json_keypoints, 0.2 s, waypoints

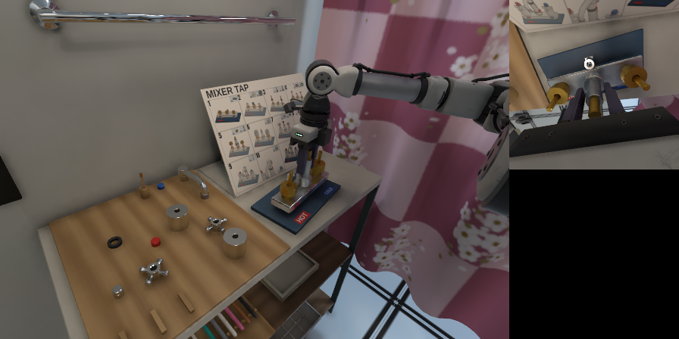R 634 -89 108, 0 0 -100, 28 -96 0, 35. Base. Camera 232 351 451, 70 -49 -53, -54 -84 5
{"arm": {"points": [634.8, -88.9, 228.1, 626.6, -62.6, 108.0, 641.9, -115.9, 108.1]}, "base": [0.0, 0.0, 0.000]}

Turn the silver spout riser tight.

{"arm": {"points": [634.9, -89.3, 228.0, 631.3, -79.7, 108.1, 637.1, -99.3, 108.0]}}
